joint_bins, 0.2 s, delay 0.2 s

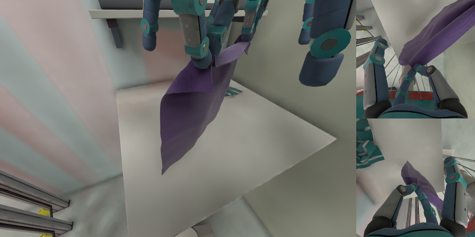R joints 108 55 -95 115 -72 73 118, 392 -153 271, 0 0 -100, -74 68 -1, 0, tips 0 -3 124, 76 0 122, 0 6 123, -75 0 122. L joints 100 18 -71 108 -81 88 68, 277 -48 270, 1 0 -100, 74 -67 1, 0, tips 0 5 123, 75 0 122, 0 -7 123, -76 0 122. Torso joints 497. Base. Head -6 42. Camera 159 -9 297, 74 -8 -67, -10 -99 0

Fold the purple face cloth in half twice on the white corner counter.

128 128 128 128 128 128 128 0 128 128 128 128 128 128 128 128 128 128 128 128 128 128 128 128 128 128 128 0 128 128 128 128 128 128 128 128 128 128 128 128 128 128 128 128 128 128
